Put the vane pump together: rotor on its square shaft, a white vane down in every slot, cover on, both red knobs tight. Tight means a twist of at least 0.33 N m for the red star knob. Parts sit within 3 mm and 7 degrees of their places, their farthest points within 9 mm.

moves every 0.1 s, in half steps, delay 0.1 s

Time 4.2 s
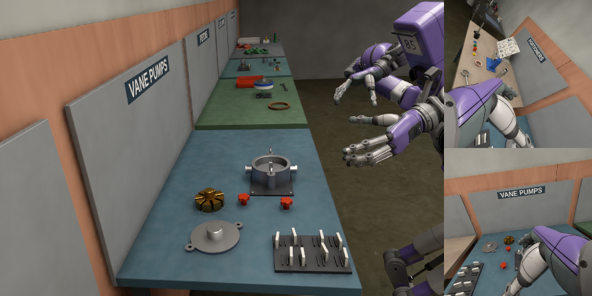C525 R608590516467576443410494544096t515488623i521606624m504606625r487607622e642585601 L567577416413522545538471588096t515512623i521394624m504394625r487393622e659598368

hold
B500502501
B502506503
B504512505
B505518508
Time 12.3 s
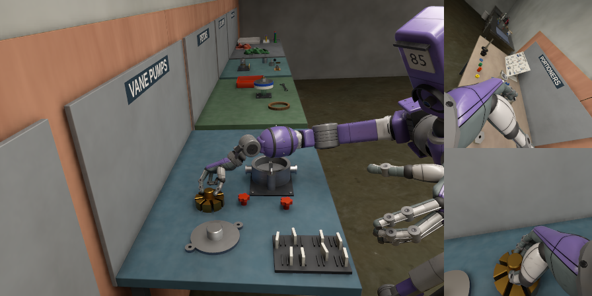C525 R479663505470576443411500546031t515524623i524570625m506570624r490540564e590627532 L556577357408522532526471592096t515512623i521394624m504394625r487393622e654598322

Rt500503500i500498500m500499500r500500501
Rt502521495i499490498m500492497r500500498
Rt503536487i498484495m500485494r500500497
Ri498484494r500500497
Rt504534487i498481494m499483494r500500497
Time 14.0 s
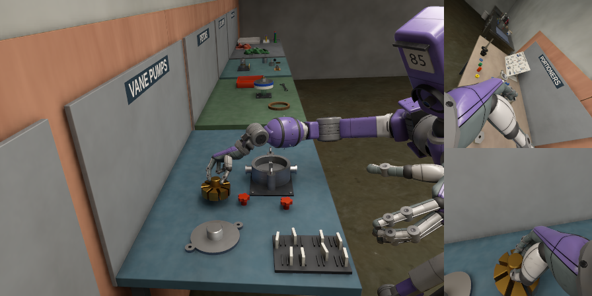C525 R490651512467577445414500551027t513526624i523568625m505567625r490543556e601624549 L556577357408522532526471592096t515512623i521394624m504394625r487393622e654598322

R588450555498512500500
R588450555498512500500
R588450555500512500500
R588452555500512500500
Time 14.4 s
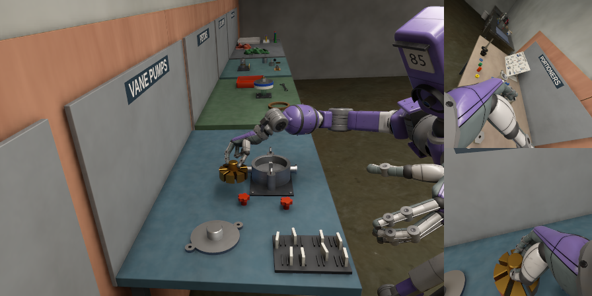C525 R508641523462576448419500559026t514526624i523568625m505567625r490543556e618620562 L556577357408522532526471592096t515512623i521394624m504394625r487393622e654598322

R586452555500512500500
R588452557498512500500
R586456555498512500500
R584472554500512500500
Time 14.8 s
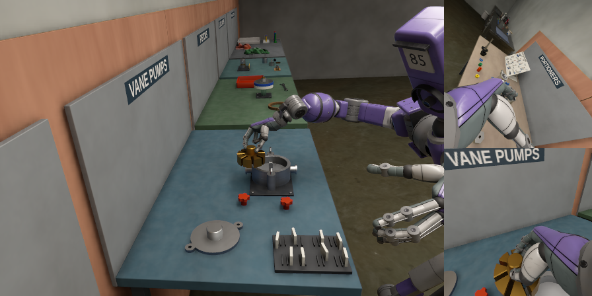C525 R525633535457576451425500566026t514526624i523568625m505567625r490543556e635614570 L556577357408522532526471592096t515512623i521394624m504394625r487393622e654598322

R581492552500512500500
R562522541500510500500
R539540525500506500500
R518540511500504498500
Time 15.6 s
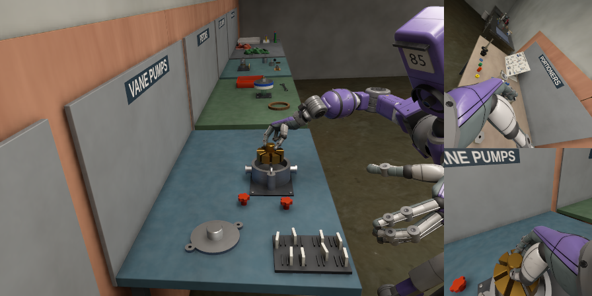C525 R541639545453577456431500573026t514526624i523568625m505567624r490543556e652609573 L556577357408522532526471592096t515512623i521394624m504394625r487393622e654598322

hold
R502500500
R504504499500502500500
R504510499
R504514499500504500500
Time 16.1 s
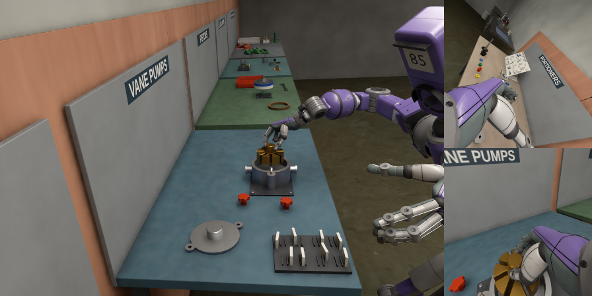C525 R541641545453577456432500573026t514526624i523568625m505567624r490543556e652609573 L556577357408522532526471592096t515512623i521394624m504394625r487393622e654598322

R504516499
R504514499
R502510500t507539482
R502508500
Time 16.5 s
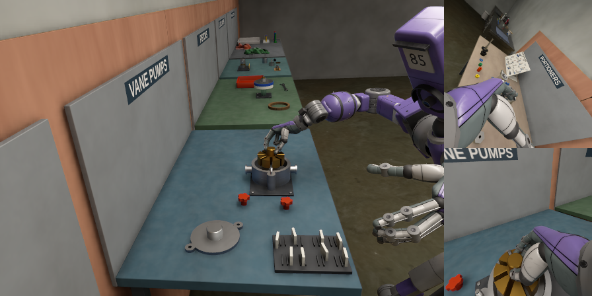C525 R542644544453577457433500574026t514526624i523568625m505567624r490543556e652610573 L556577357408522532526471592096t515512623i521394624m504394625r487393622e654598322

hold
hold
R502496500
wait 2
R500502498
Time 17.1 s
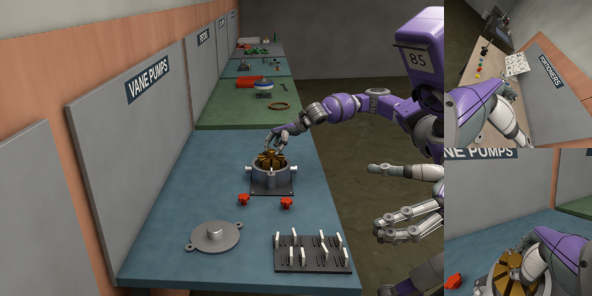C525 R542646544453577457433500574026t514526624i523568625m505567624r490543556e653610573 L556577357408522532526471592096t515512623i521394624m504394625r487393622e654598322

R500508498
R502516500500500498500
R502522500
R500524498
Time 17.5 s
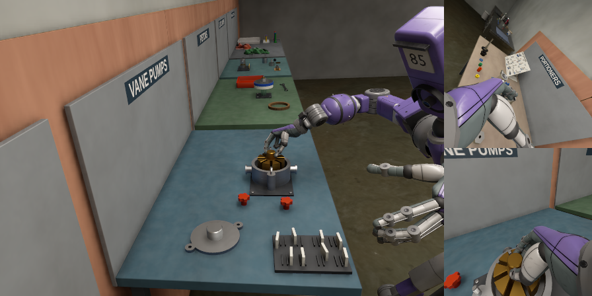C525 R542648545453577457433501574026t515526624i523568625m505567624r490543556e652610573 L556577357408522532526471592096t515512623i521394624m504394625r487393622e654598322

R500520498
R502512500
R502506500
hold
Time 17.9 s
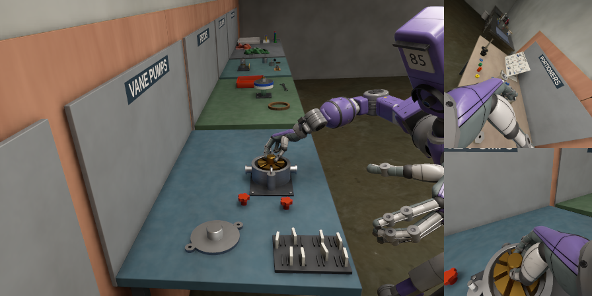C525 R542653544453577457433501574026t515526624i523568625m505567624r490543556e652611573 L556577357408522532526471592096t515512623i521394624m504394625r487393622e654598322

hold
Ri497477492m501483493
hold
R499506496t505530489i498482494m500487495
Rt502511498i500494499m499495499
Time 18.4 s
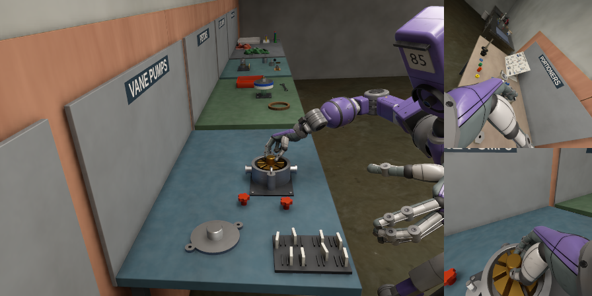C525 R542652545453577457433500575026t514526624i523569625m506567624r490543556e652611573 L556577357408522532526471592096t515512623i521394624m504394625r487393622e654598322

Rt500499500i501500500m499500500
Rt500499500i500501500m500501500
Rt500499500i500502500m500503500
R499506496500500498500t500498500i500502500m500503500
Rt500494500i500505500m500506500r500499502
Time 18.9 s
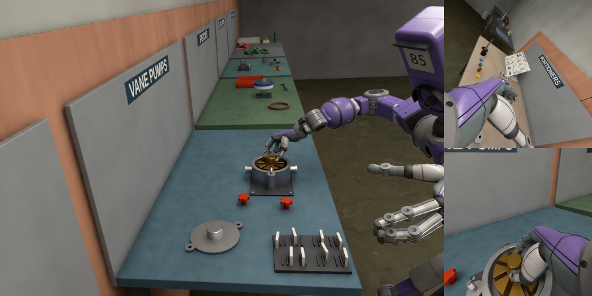C525 R541653544453577457433501574031t514524624i523571626m505570625r490543556e652611573 L556577357408522532526471592096t515512623i521394624m504394625r487393622e654598322

Rt501493500i500506500m501508501r500499505
R502500500t501495500i500504500m501507501r500499505
Rt501499500i500500499m501502500r500499506
Ri500498500m501498500r500499505
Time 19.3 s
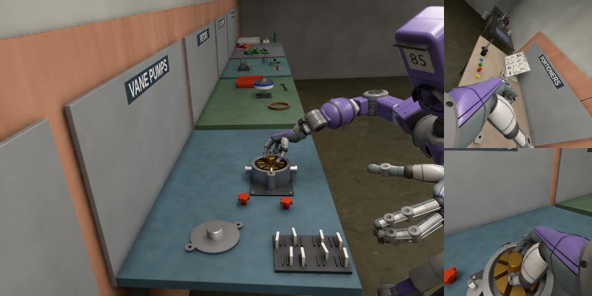C525 R542653544453577457433501574044t515518624i523577626m506578625r490541560e652611573 L556577357408522532526471592096t515512623i521394624m504394625r487393622e654598322

Rr500499504
hold
Rr500500502
Rr500500501
R500496500t500502500i500496500m500497500
R500478500t500507500i500491500m500492500
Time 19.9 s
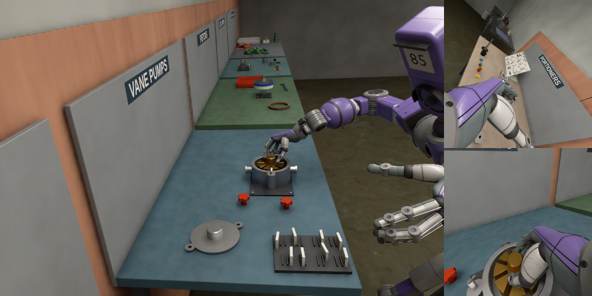C525 R542653544453578457433501574041t515518624i523575626m507575625r490540566e652611573 L556577357408522532526471592096t515512623i521394624m504394625r487393622e654598322

R500454498502498498500t500511500i500487500m500488500
R499422494507494497500t500511500i500499499m500489500
R496400485509490495500t500501500i500498499m500498499
R494406465511486494500t501506498i500494498m499496498r500500499e464492498
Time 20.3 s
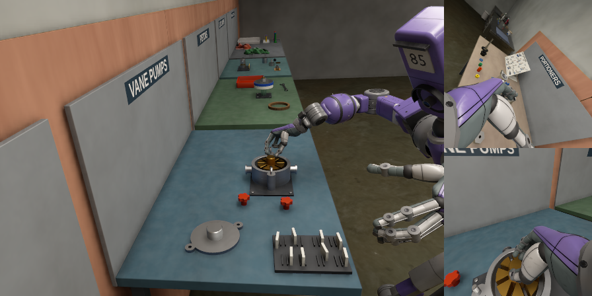C525 R542642544455579459431500573020t515529624i523566625m507563626r490540566e650610573 L556577357408522532526471592096t515512623i521394624m504394625r487393622e654598322

R492422440513486492500t501506498i500491499m499497498r500500497
R488456411516486490500t500502501i500498501m500497501r500500501
R487480391516484490500t499499501i500501501r500500501
R485496382516484490500t499500500i500500501m501500500
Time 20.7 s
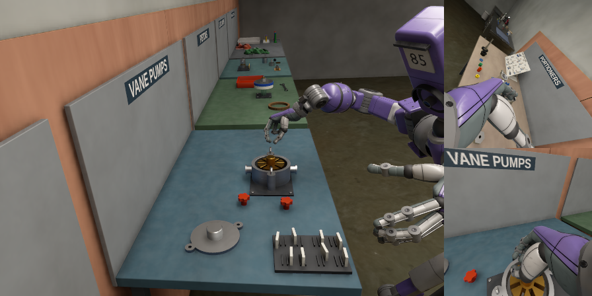C525 R540629530464586463425497566014t516532624i523561625m506562625r490540565e635611570 L556577357408522532525471592096t515512623i521394624m504394625r487393622e654598322

R485498380513486492500t501518494i499490497m500491496r500500498
R487500382513486492500t500500501i501500500m500499500r500500501e398502453
R487500380513486492500t501503500i500498499m499498500r500500499
R487500382513486492500t499491503i501506501m500505502r500500501
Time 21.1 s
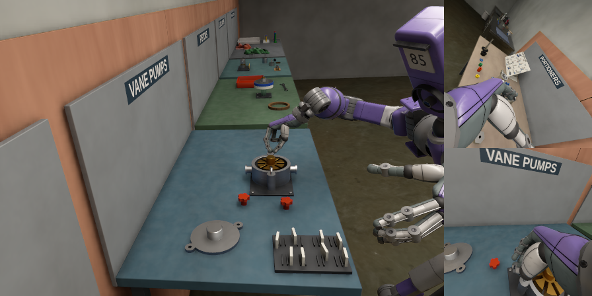C525 R538628506473591468418496557004t515539623i524557624m506558624r490540566e613612561 L556577357408522532525471592096t515512623i521394624m504394625r487393622e654597322

R487500382513486492500i500503501
R486500384515484492500
R485498382515484492500
R487498380514486490500
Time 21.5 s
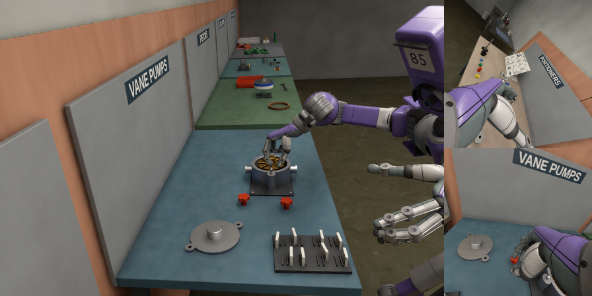C525 R535628482481595476412495547013t515533624i524561626m506561625r490540566e594610544 L556577357408522532525471592096t515512623i521394624m504394625r487393622e654597322

R487500378514486490500
R487500382513486492500e444460396
R487502382515484492500e456454400
R488520399513486494500e468470410
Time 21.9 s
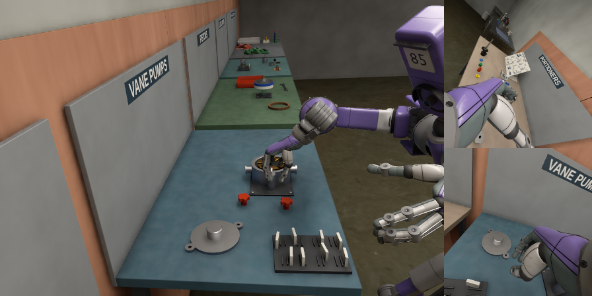C525 R532628458490598485408497538014t515532624i524561626m506561625r490540566e582602523 L556577357408522532525471592096t515512623i521394624m504394625r487393622e654598322

R492546412513484492500e478474421
R493578444513486492500
R495598469513486494500
R498608488511488494500
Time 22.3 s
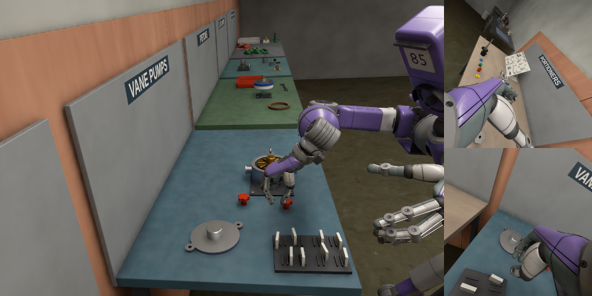C525 R531640443497600494404499528014t515532624i524561626m506561625r490540566e579602510 L556577357408522532525471592096t515512623i521394624m504394625r487393622e655597322

R499596494509490495500
R500572498505494497500
R500550500502496498500
R500524502
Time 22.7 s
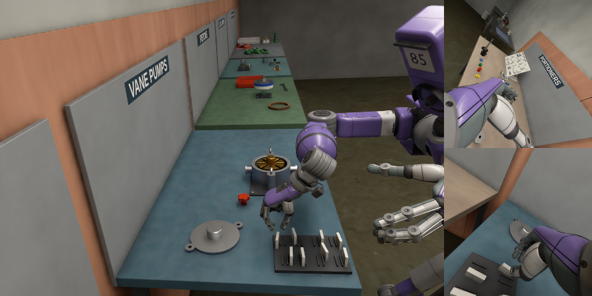C525 R531657441500600500402500522014t515532624i524561626m506561625r490540566e578609509 L556577357408522532526471592096t515512623i521394624m504394625r487393622e655597322

R500510500
hold
hold
hold
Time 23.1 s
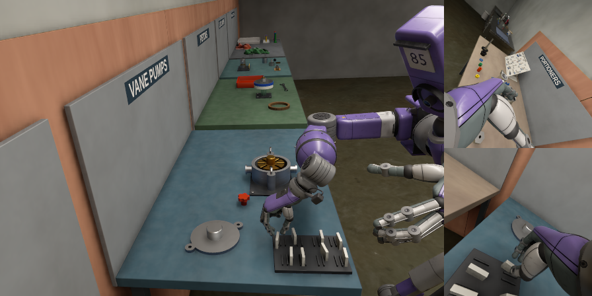C525 R531659441500600500402500522014t515532624i524561626m506561625r490540566e578610509 L556577357408522532526471592096t515512623i521394624m504394625r487393622e655597322

R500504502
R499510504500502500500
R499518504
R500522502t500503500i500497500m500497500
R500518500t500505500i500494500m500495500
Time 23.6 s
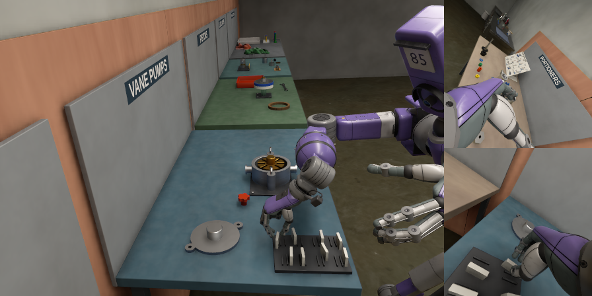C525 R531663442500600500403500522013t515533624i524561626m506561625r490540566e579612509 L556577357408522532526471592096t515512623i521394624m504394625r487393622e655597322

R500510500m500495500
Rt500505500i500494500m500495500
Rt501500500i500499500m500495500
R500502500t501503499i499498499m500499499
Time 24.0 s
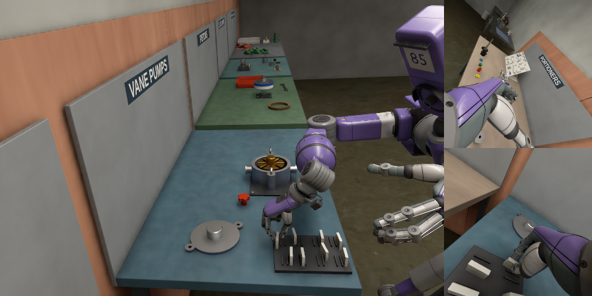C525 R531664442500600500403500522005t515536625i524556626m507556626r490540566e579612509 L556577357408522532526471592096t515512623i521394624m504394625r487393622e655597322

Rt501508497i499496498m500498498r500500498
Rt501509497r500500497
hold
R502498500m499497499r500500497
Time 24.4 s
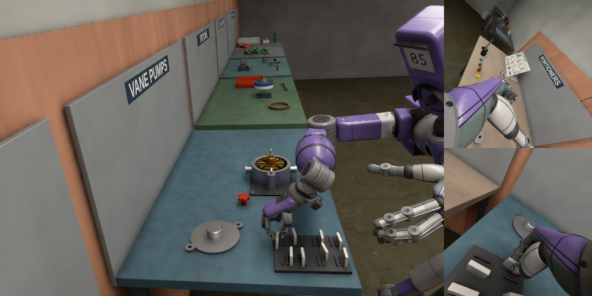C525 R531664442500600500403500522004t515537624i524556626m507556625r490540563e579612509 L556577357408522532526471592096t515512623i521394624m504394625r487393622e655597322

R501488504t500507498r500500497
R502474514
R502458537r500501497
R504446563500498502500
